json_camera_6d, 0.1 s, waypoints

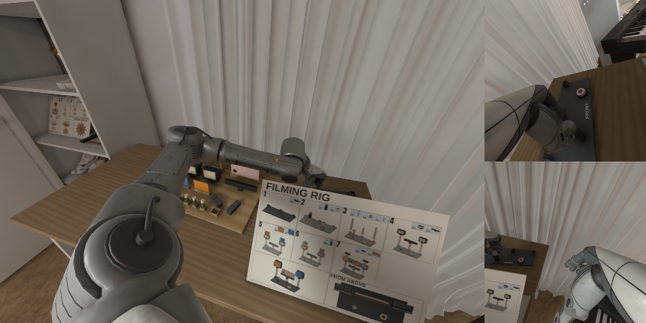R 531 109 318, -26 73 64, 56 -42 71, 104, tips 9 -10 133, 25 112 135, 7 113 135, -11 113 131. L 276 123 736, 2 84 54, -93 22 -30, 9, tips 16 -33 134, 17 -67 135, 8 -49 68, -11 -47 61. Base. Head 46 33. Camera 587, 0 -84 -55
{"right": {"position": [0.531, 0.109, 0.318], "rotation": [-0.787, -0.542, 0.295, 0.559, -0.424, 0.713], "gripper": 0.104, "thumb": [0.009, -0.010, 0.133], "index": [0.025, 0.112, 0.135], "middle": [0.007, 0.113, 0.135], "ring": [-0.011, 0.113, 0.131]}, "left": {"position": [0.276, 0.123, 0.736], "rotation": [0.372, 0.498, -0.783, -0.928, 0.220, -0.301], "gripper": 0.009, "thumb": [0.016, -0.033, 0.134], "index": [0.017, -0.067, 0.135], "middle": [0.008, -0.049, 0.068], "ring": [-0.011, -0.047, 0.061]}, "base": [0.000, 0.000, 0.000], "head": [0.809, 0.572]}

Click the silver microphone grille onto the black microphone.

{"right": {"position": [0.532, 0.109, 0.317], "rotation": [-0.787, -0.542, 0.295, 0.559, -0.424, 0.713], "gripper": 0.104, "thumb": [0.009, -0.010, 0.133], "index": [0.025, 0.112, 0.135], "middle": [0.007, 0.113, 0.135], "ring": [-0.011, 0.113, 0.131]}, "left": {"position": [0.276, 0.126, 0.737], "rotation": [0.372, 0.498, -0.783, -0.928, 0.220, -0.301], "gripper": 0.000, "thumb": [0.018, -0.066, 0.120], "index": [0.023, -0.035, 0.120], "middle": [0.007, -0.049, 0.068], "ring": [-0.011, -0.047, 0.061]}, "base": [0.000, 0.000, 0.000], "head": [0.803, 0.571]}
